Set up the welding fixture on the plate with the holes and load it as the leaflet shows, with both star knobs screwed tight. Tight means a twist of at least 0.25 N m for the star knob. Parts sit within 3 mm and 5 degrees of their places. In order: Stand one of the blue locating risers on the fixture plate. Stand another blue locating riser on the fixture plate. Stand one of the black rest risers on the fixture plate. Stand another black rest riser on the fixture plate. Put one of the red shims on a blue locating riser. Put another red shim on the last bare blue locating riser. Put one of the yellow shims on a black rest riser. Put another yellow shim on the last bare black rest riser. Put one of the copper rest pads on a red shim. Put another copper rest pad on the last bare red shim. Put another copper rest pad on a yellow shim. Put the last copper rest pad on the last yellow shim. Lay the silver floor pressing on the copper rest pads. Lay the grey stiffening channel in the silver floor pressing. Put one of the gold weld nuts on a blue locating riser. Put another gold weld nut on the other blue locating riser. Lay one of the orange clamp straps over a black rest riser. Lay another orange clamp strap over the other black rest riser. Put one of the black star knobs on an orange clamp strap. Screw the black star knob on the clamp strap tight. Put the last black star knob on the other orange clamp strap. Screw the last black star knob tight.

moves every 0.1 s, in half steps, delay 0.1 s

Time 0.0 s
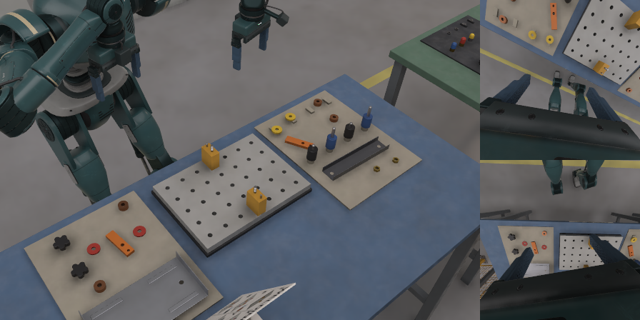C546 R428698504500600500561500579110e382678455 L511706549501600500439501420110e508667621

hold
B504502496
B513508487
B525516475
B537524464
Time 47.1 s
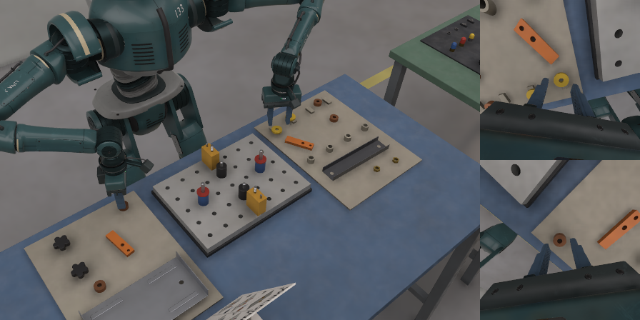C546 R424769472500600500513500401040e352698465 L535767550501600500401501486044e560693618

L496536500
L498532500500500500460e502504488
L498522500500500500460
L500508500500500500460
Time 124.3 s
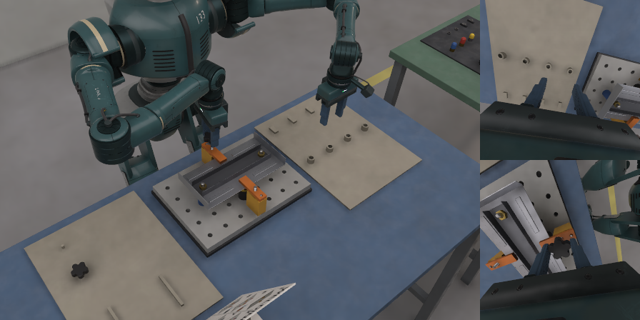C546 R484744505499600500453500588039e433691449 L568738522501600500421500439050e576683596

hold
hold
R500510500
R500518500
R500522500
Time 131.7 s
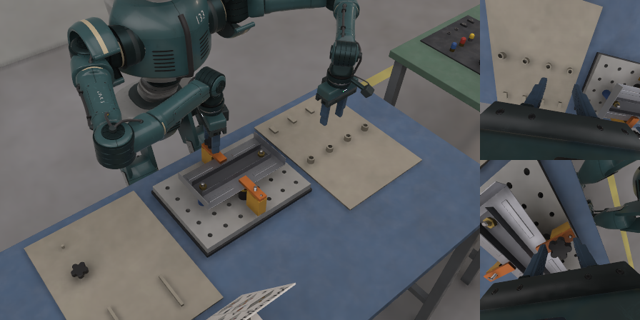C546 R484750506500600500464500593051e434695450 L568738522501600500421500439050e576683596

R500500500500486500460
hold
hold
hold
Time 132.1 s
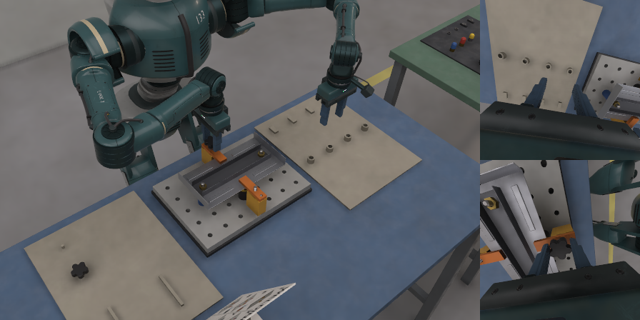C546 R484750506500600500441500581039e434695450 L568738522501600500421500439050e576683596

hold
R500500500500544500500e500496500
R500500500500588502500
R500500500500610502500
R500500500500612502500
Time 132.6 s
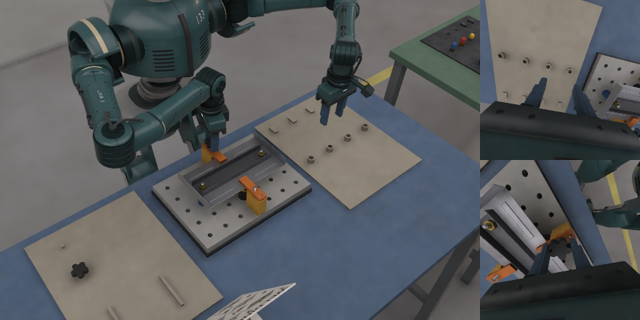C546 R484750506500600500467500594039e434694450 L568738522501600500421500439050e576683596

R500500500500612502500
R500500500502612502500
R500500500502612500500
R500500500500612500500e500500500
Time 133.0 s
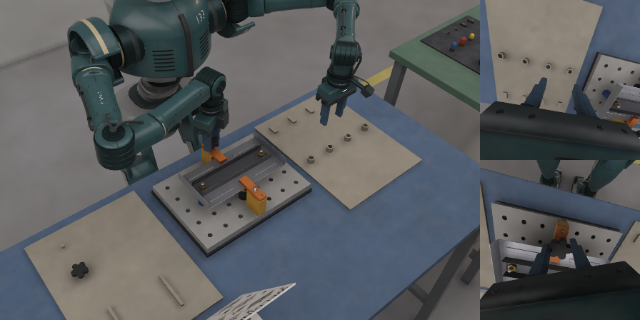C546 R484750506500600500553500584039e434696450 L568738522501600500421500439050e576683596

R500500500500612502500
R500500500502612502500
R500500500502612502500
R500500500500614502500
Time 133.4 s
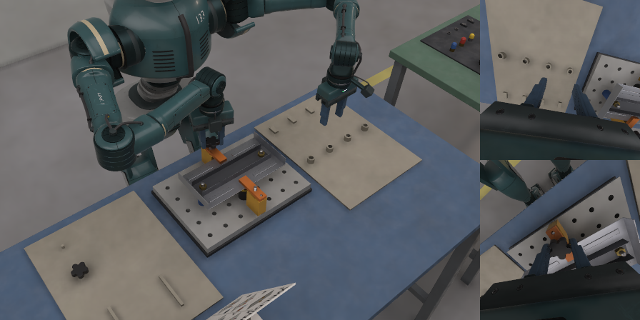C546 R484750506500600501598500521039e434697450 L568738522501600500421500439050e576683596

R500500500500614502500
R498500500500612502500
R498500500500612502500
R498500500502612502500
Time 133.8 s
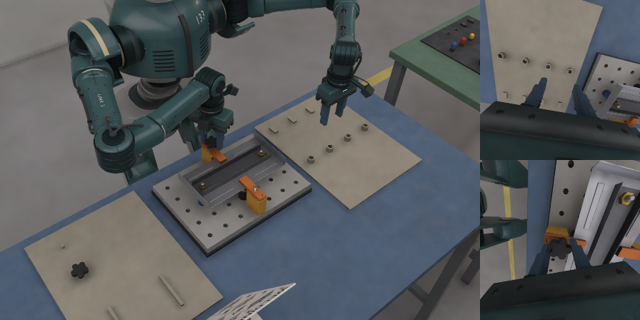C546 R484750506501600500583499444039e434699450 L568738522501600500421500438050e576683596

R498500500502612502500
R498500500502612504500e500504500
R498500500502612504500
R498500500502612502500
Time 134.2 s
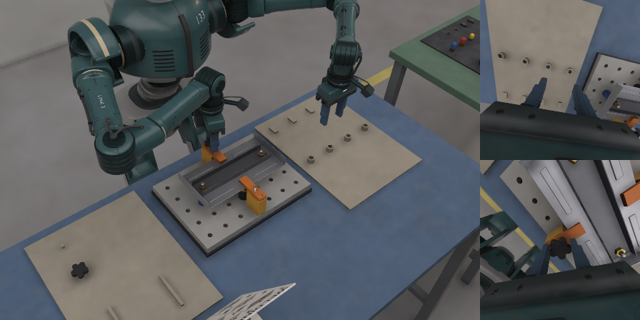C546 R484750506501600499527499404039e434700450 L568738522501600500421500439050e576683596

R498500500502612502500
R498500502504612502500
R498500502502612500500
R500500502502612500500
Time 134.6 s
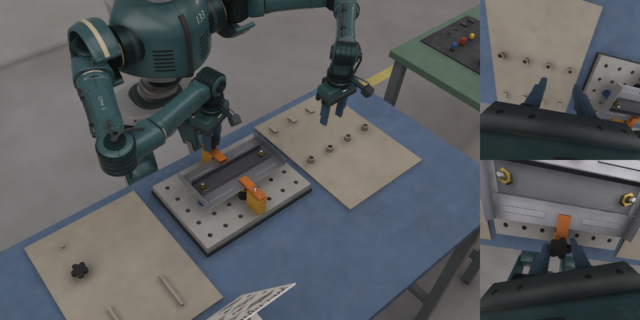C546 R484750506500600499441499419039e434702451 L568738522501600500421500439050e576683596

R500500502502612500500e498506500
R500500502502612500500
R500500502502612500500
R500500502502606500500
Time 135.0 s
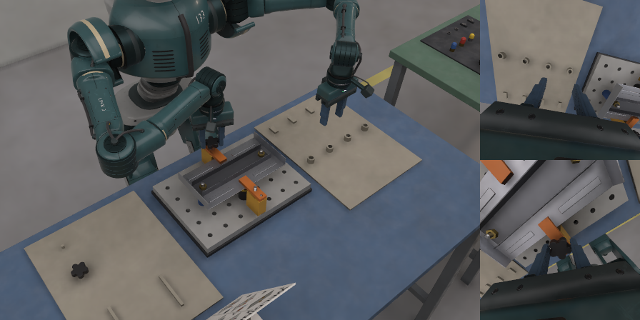C546 R484750506500600499403500476039e434704451 L568738522501600500421501439050e576683596

R500500502502578500500
R500500502502546500514
R500498502502522500512
hold
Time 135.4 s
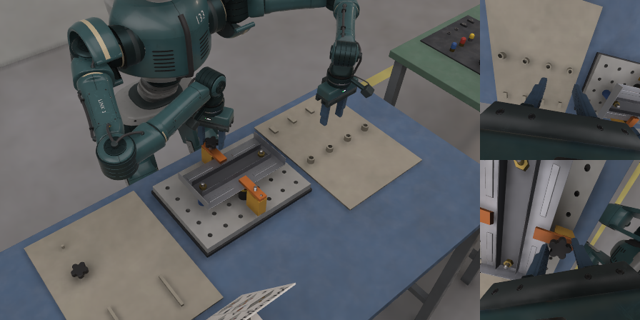C546 R484750506500600500406500534049e434706451 L568738522501600500421500439050e576683596

R500500498
R500502498500492500500
R500500500500456500500
R500500500500416500500
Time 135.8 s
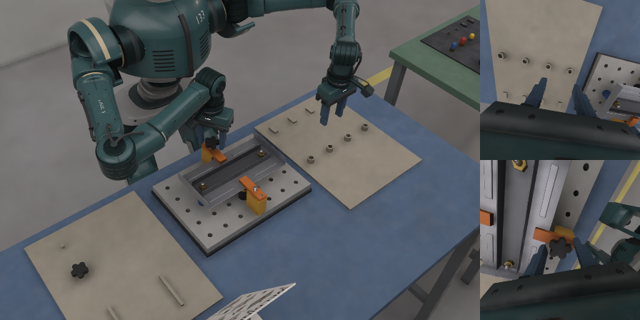C546 R484750506500600500405500531051e434706451 L568738522501600500421500439050e576683596

R500500500500394498500
R500500500500390498500
R500500500500390498500
R500500500500390498500
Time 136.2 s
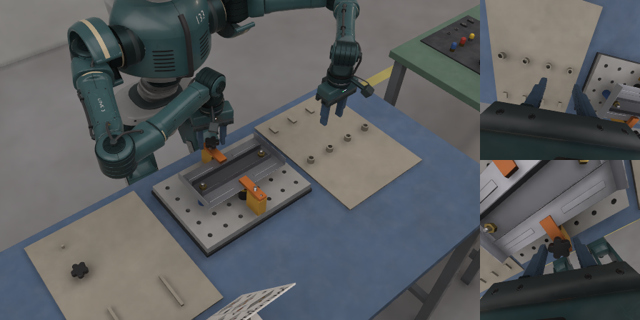C546 R484750506500600500409500459051e434704451 L568738522501600500421501439050e576683596

R500500500500390498500
R500500500498390498500
R500500500498390498500
R500500500500390500500
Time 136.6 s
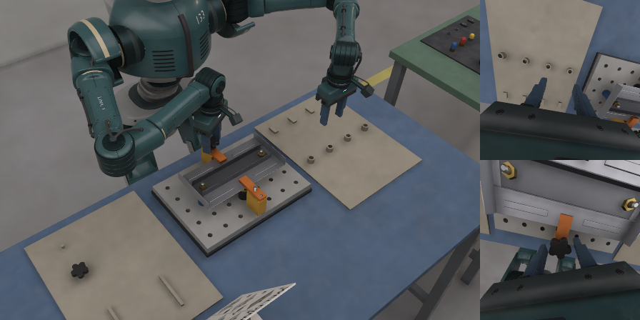C546 R484750506500600500465500406051e434702450 L568738522501600500421501439050e576683596

R500500500500392500500
R500500500500392498500
R500500500500390498500
R500500500500390498500
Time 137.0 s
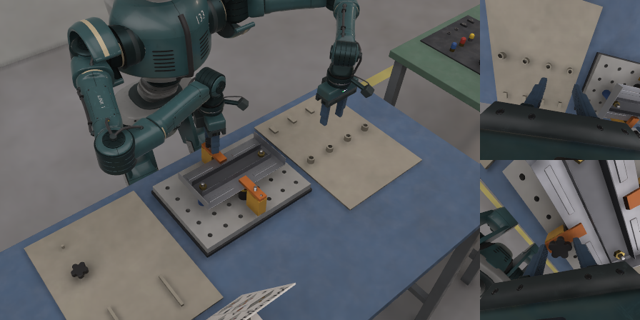C546 R484750506500600500541500409051e434700450 L568738522501600500421500439050e576683596

R500500500500390500500
R500500500500390500500
R500500500500390498500
R500500500500390498500
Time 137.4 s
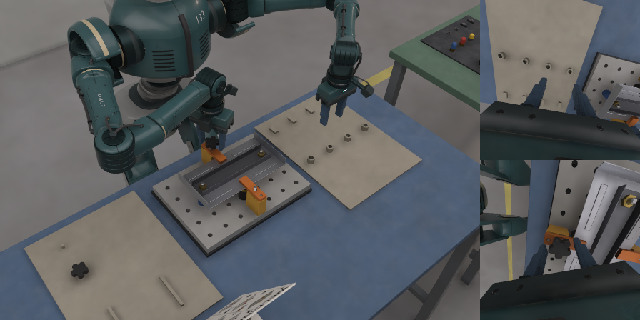C546 R484750506500600501594500465051e434699450 L568738522501600500421500439050e576683596

R500500500500390498500
R500500500500390500500
R500500500500390500500e502488500
R500498500500390498500
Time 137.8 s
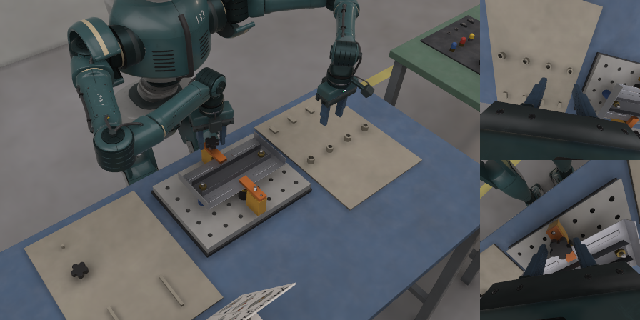C546 R484750506500600501591500541051e434698450 L568738522501600500421500439050e576683596

R500500500500390498500
R500500500500392498500
R500500500498392498500
R500500500498396498460
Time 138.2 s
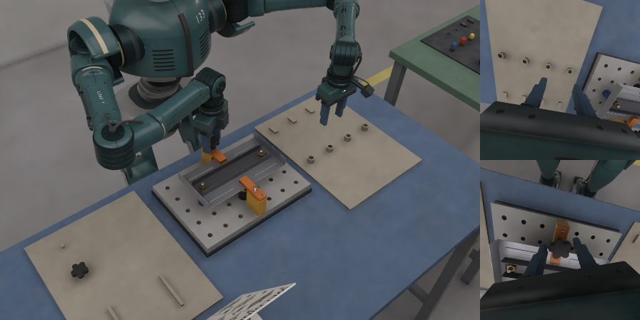C546 R484750506500600501536499593051e434696450 L568738522501600500421500439050e576683596

R500500500500426500460
R500500500500462500460
R500500500500486500460
hold
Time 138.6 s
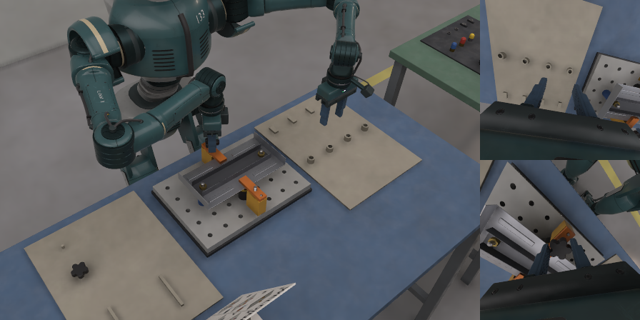C546 R484750506500600500492499600040e434695450 L568738522501600500421501439050e576683596

hold
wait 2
R500500500500544500500
R500500500500588502500
R500500500500608502500
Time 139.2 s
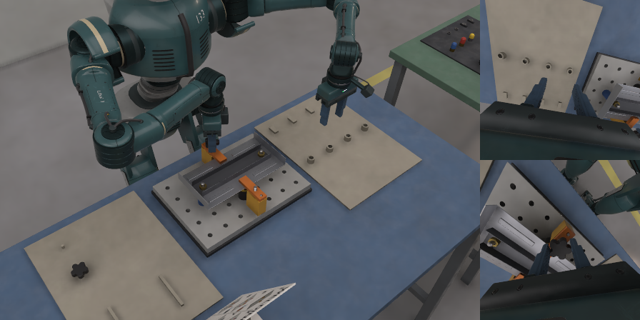C546 R484750506500600500493500600039e434695450 L568738522501600500421500439050e576683596

R500500500500608502500
R500500500500610502500e502498500
R500500500500610502500
R500500500500608502500
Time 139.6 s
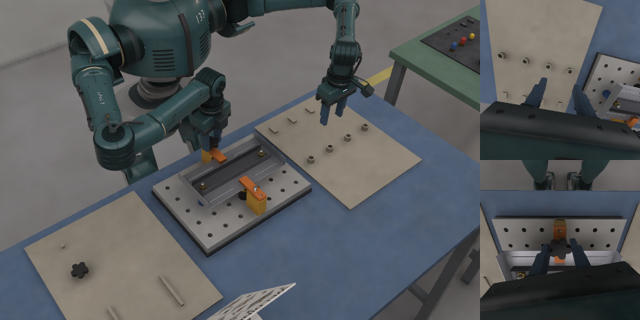C546 R484750506500600500571500571039e434696450 L568738522501600500421500439050e576683596

R500500500500608502500
R500500500502610502500
R500500500502610502500
R500500500502610504500
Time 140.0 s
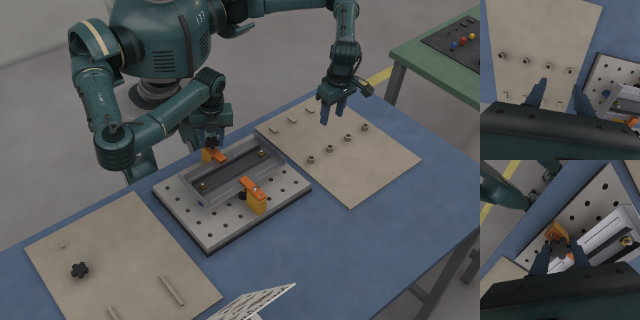C546 R484750506501600501600499501039e434697450 L568738522501600500421500438050e576683596

R498500500500610504500
R498500500500608504500
R498500500502608504500
R498500500502610502500
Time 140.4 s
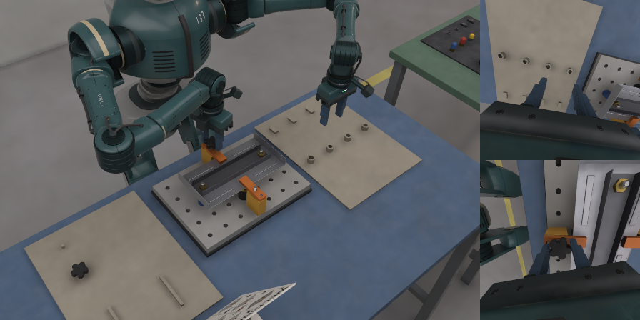C546 R484750506501600500572500430039e434699450 L568738522501600500421500439050e576683596

R498500500502610502500
R498500500502608502500
R498500500504608502500
R498500502504610502500
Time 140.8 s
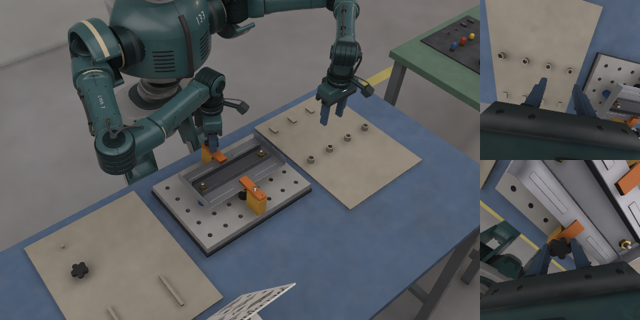C546 R485750506501600500502500400039e434701450 L568738522501600500421500439050e576683596

R498500502504610502500e496506500
R498500502504610502500
R498500502504610502500
R498500502502610502500
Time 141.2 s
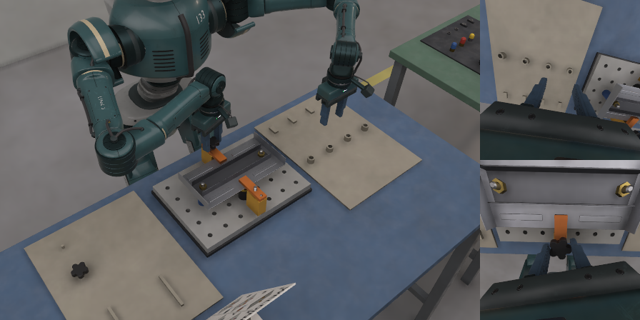C546 R484750506500600500431500428039e434702450 L568738522501600500421500439050e576683596

R498500502502608500500
R500500502502608500500
R500500502502604502500
R500500502502578502500e500502500
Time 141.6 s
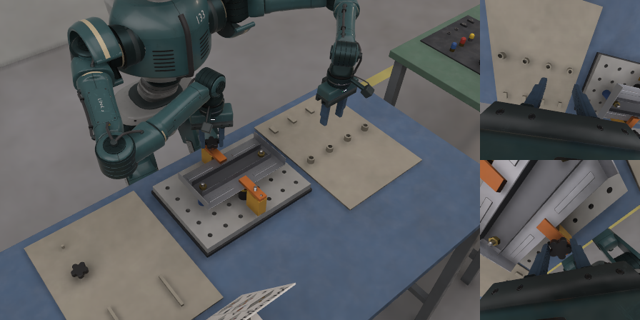C546 R484750506500600500401500487039e434705451 L568738522501600500421500439050e576683596

R500500502502546502514
R500500502502520502512
hold
R500500500500500500500
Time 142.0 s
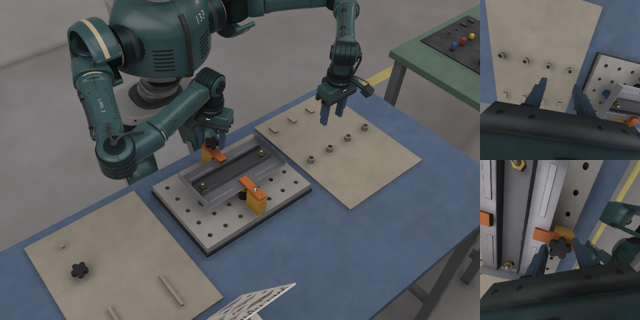C546 R484750506500600500407500536051e434705451 L568738522501600500421500439050e576683596

R500500500500492500500
R500500500500456500500
R500500498500416498500
R500500498500396498500
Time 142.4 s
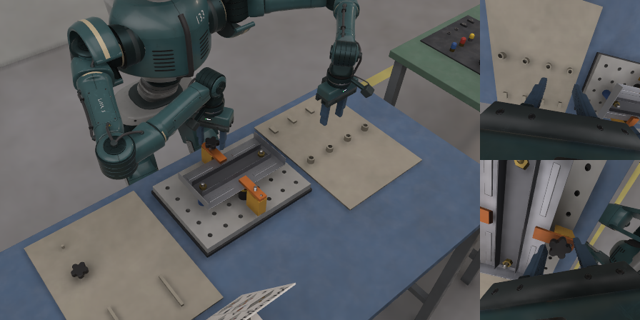C546 R484750506500600501405500531051e434705451 L568738522501600500421500439050e576683596

R500500500500392498500
R500500502500390498500
R500500500500390498500
R500500500498390498500
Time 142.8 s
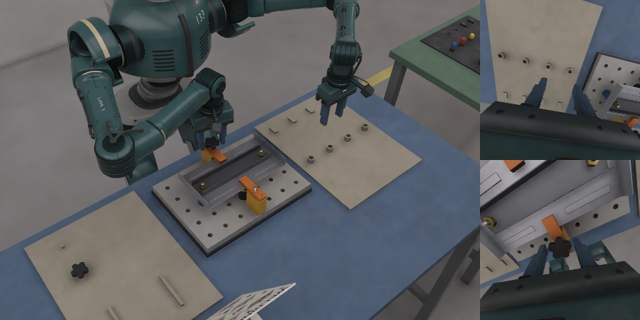C546 R484750506500600501408501460051e434703451 L568738522501600500421500439050e576683596

R500500500498390498500
R500500500500390498500
R500500500500392500500
R500500500500392500500
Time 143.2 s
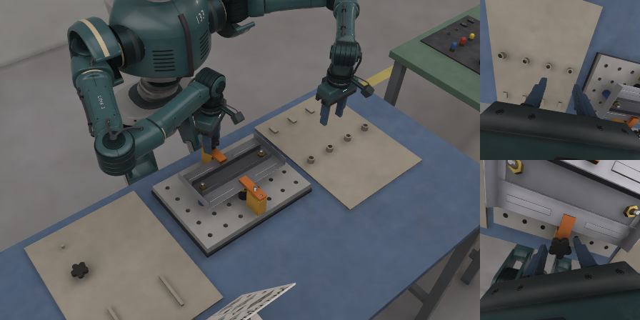C546 R484750506500600500464500407051e434701450 L568738522501600500421500439050e576683596

R500500500500390498500
R500498500500390498500
R500498500500390498500
R500500500500390498500
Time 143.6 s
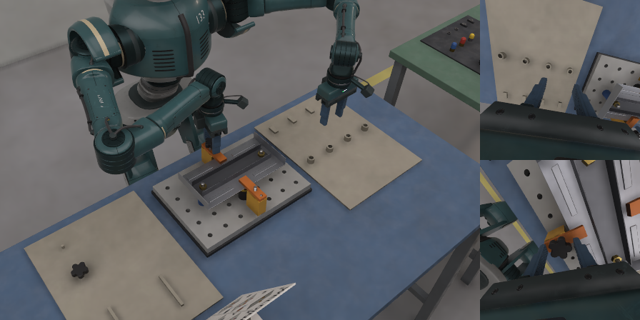C546 R484750506500600501549501413051e434699450 L568738522501600500421500439050e576683596

R500502500500392498500
R500500500500392500500
R500500500500390500500
R500500500500390498500
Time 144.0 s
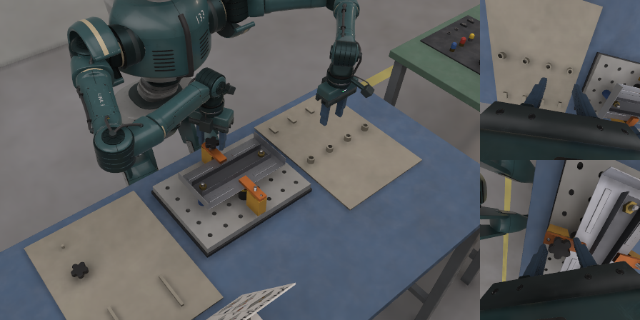C546 R484750506500600501596500472051e434698450 L568738522501600500421501439050e576683596

R500500500500390498500
R500500500500390498500
R500500500500392498500
R500500500500392498500
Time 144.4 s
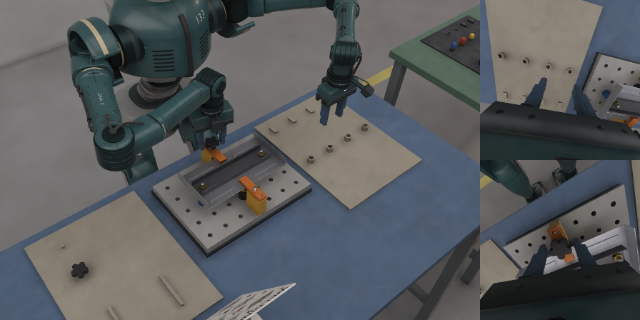C546 R484750506500600501587500549051e434697450 L568738522501600500421500439050e576683596

R500500500500390498500
R500500500498390500500
R500500498498396500460
R500500500500428500460
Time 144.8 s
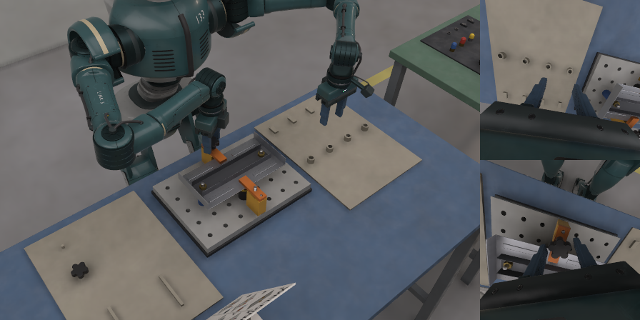C546 R484750506500600501528499596051e434696450 L568738522501600500421501439050e576683596

R500500500500462500460
R500500500500486500460
hold
hold
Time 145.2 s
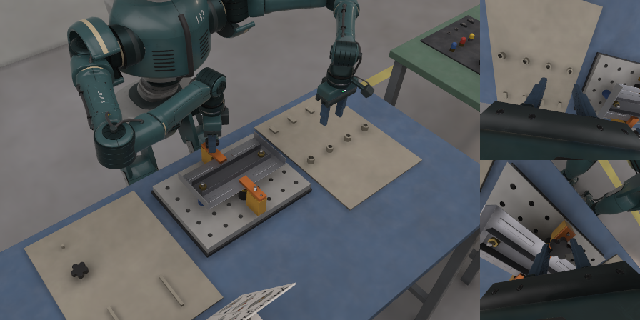C546 R484750506499600500493500600039e435695450 L568738522501600500421501439050e576683596

hold
hold
R500500500500544500500
R500500500500588500500
R500500500500608500500e502500502
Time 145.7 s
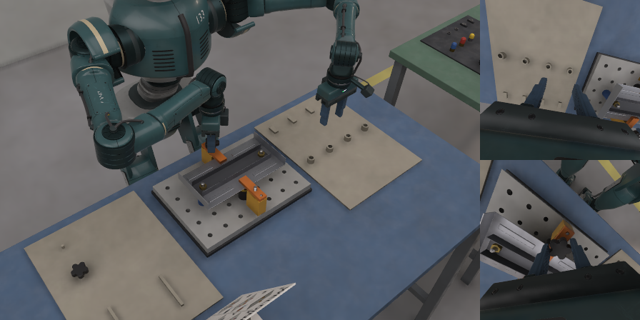C546 R484750506500600500503500600039e435695450 L568738522501600500421500439050e576683596

R500500500500608500500
R500500500500608502500
R500500500500608502500
R500500500500608502500
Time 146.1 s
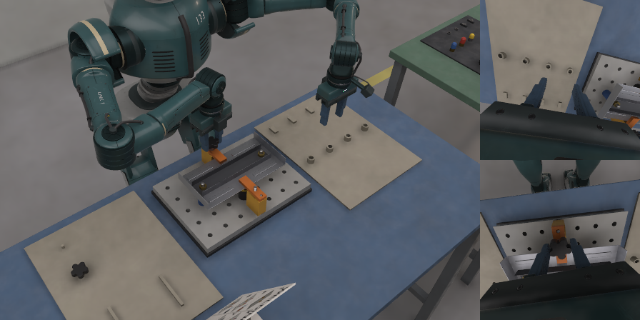C546 R484750506500600500578500562039e434696450 L568738522501600500421501438050e576683596

R500500500498610502500
R500500500498610502500
R500500500500608502500
R498500500500608502500
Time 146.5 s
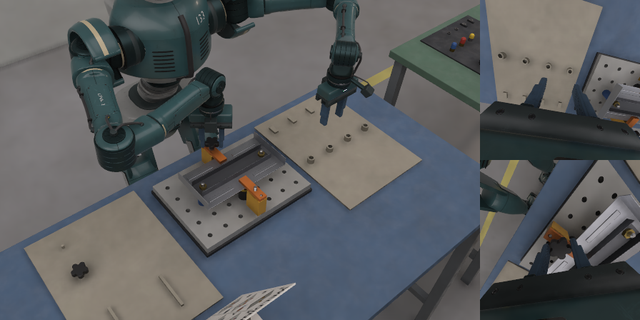C546 R484750506500600500600500499039e435698450 L568738522501600500421501438050e576683596

R498500500500608502500
R498500500500610504500
R498500500502610504500
R498500500502608502500
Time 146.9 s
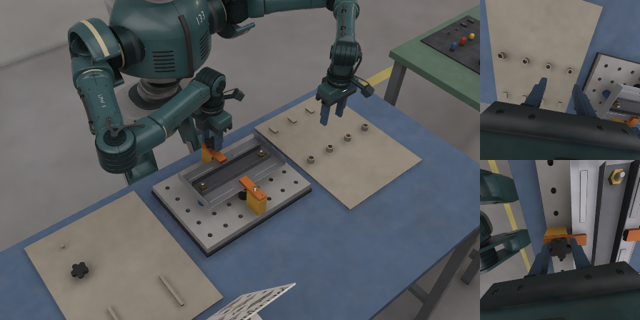C546 R484750506500600499563499423039e435699450 L568738522501600500421500439050e576683596

R498500500502608502500e498500500
R498500500502610502500
R498500500502610502500
R498500500502608502500
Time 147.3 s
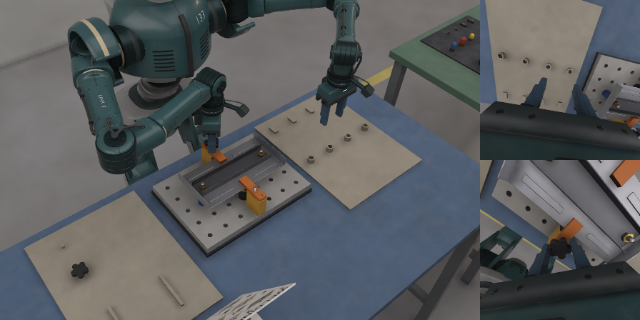C546 R484750506500600499501499400039e435700450 L568738522501600500421500439050e576683596

R498500500502608502500
R498500500502610502500
R498500500502610502500
R498500500500608500500
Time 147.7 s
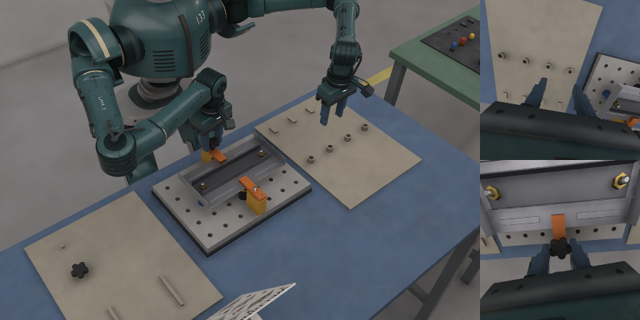C546 R484750506499600500424499435039e435702451 L568738522501600500421500439050e576683596

R498500500500608500500
R500500500500610502500
R500500502500604502500
R500500502500576502500
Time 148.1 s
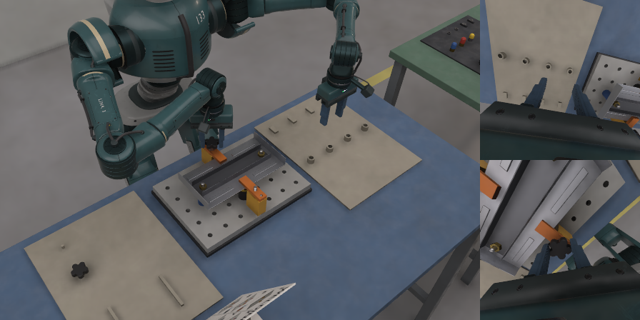C546 R484750506500600500400500507039e434705451 L568738522501600500421500439050e576683596

R500500500500546502514
R500500500502520502512
hold
R500500500500502500500
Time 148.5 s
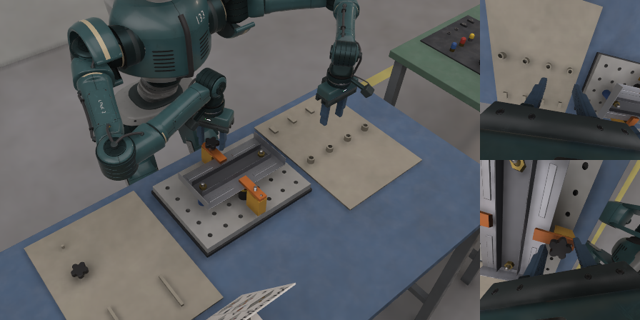C546 R484750506500600501407499536051e434706451 L568738522501600500421500439050e576683596

R500500500500494500500
R500500500500456500500
R500500500500416500500
R500500500500396498500
